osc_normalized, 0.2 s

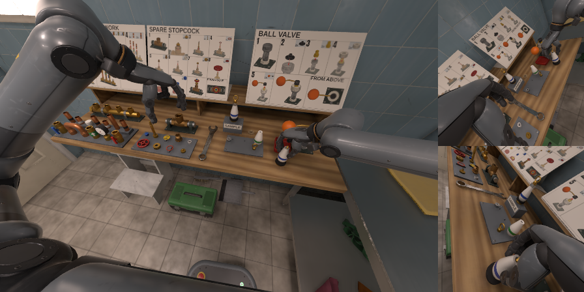R 545 -199 76, -2 0 -100, 80 60 -2, 24, tips 17 25 124, 25 66 125, 6 65 125, -13 42 57. L 463 201 282, -1 0 -100, -83 56 0, 75, tips 17 -1 123, 28 -92 125, 6 -92 125, -13 -40 67. Camera 130 10 514, 68 9 -73, 13 -99 0

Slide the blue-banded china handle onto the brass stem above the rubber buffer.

[0.000, 0.000, -0.056, 0.000, 0.000, 0.000, 0.81, 0.000, 0.000, 0.000, 0.000, 0.000, 0.000, 0.000, 0.000, 0.000, 0.000, 0.000, 0.000, 0.000, 0.000, 0.000, 0.000, 0.000, 0.000, -0.57, 0.000, 0.000, 0.000, 0.000, 0.000, 0.000, 0.000, 0.000, 0.000, 0.000, 0.000, 0.000]
